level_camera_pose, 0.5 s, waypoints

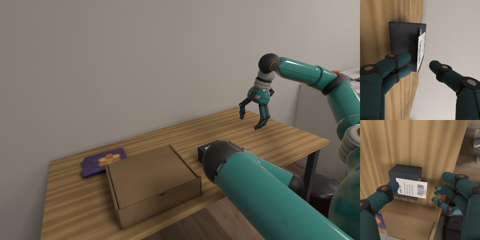R 259 357 773, -20 97 11, 54 21 -82, 66, tips 0 -42 146, 12 41 147, -12 41 147. L 175 476 679, -48 16 87, -8 -99 14, 28, tips 0 23 145, 12 -22 147, -12 -22 146. Base. Camera 1362, -3 39 92, 100 9 0
R565589443480597511554521418066t500500500i500500500m500500500 L544619420452516587492401514028t500500500i500500500m500500500 B500500500

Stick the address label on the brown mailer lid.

R565589443479597510554520418066 L544621422452516586492401514029 B501500500
